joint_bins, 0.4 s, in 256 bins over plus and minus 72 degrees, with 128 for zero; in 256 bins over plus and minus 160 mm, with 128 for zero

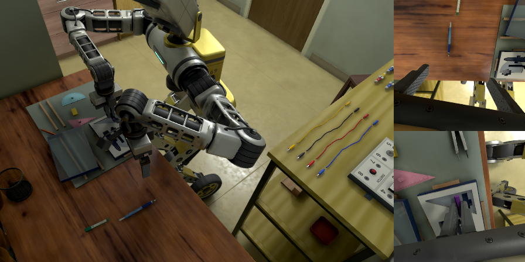R joints 95 17 -96 115 -88 83 -3, 321 -5 733, 0 0 -100, -98 -19 0, 8. L joints 155 75 -129 116 114 -105 39, 325 345 905, 0 0 -100, 0 -100 0, 110. Torso joints 197. Base. Camera 444 792 1586, -36 -53 -77, -88 47 9

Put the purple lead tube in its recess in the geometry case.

126 125 126 130 125 126 132 0 128 128 128 128 128 128 128 255 128 128 128 128
